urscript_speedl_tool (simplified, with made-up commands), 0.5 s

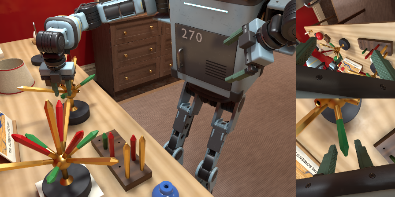R -310 510 800, -1 99 10, 100 0 7, 36. L 235 296 649, -43 71 55, -6 59 -80, 110. Base. Camera 697, 1 55 83, 100 -2 0

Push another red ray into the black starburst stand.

right: speedl(in_tool([-0.104, 0.174, -0.063, 0.07, -0.34, 0.28]), a=5)
right: rq_move(172)
left: speedl(in_tool([0.000, 0.000, 0.000, 0.00, 0.00, 0.00]), a=5)
left: rq_move(0)
set_base([0.000, 0.000, 0.000])
